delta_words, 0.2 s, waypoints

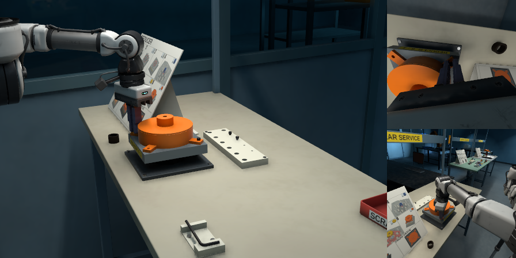R -168 406 1187, 0 100 0, -65 0 76, 9. Base. Camera 490, -1 33 94, 100 3 0

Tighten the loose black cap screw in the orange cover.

R cw 18 open 10 B500500500
